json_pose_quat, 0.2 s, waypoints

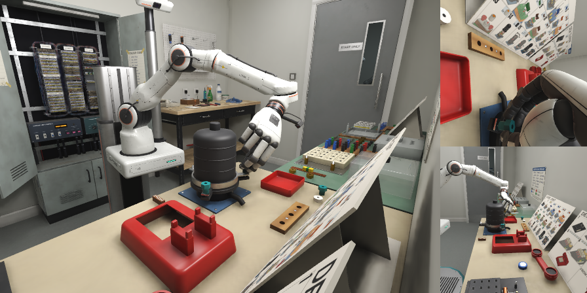R 636 153 93, -40 -43 -81, 74 -67 -1, 19, tips 23 47 176, 34 86 178, 9 86 178, -14 57 90, -30 56 81. Base. Camera 1122 -361 361, -74 61 -29, 63 77 1
{"arm": {"position": [0.636, 0.153, 0.093], "rotation": [0.120, 0.869, 0.387, -0.283], "gripper": 0.019, "thumb": [0.023, 0.047, 0.176], "index": [0.034, 0.086, 0.178], "middle": [0.009, 0.086, 0.178], "ring": [-0.014, 0.057, 0.090], "little": [-0.030, 0.056, 0.081]}, "base": [0.000, 0.000, 0.000]}

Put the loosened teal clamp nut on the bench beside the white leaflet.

{"arm": {"position": [0.634, 0.153, 0.093], "rotation": [0.164, 0.797, 0.522, -0.255], "gripper": 0.004, "thumb": [0.022, 0.057, 0.173], "index": [0.033, 0.082, 0.176], "middle": [0.009, 0.081, 0.176], "ring": [-0.014, 0.057, 0.086], "little": [-0.029, 0.057, 0.078]}}
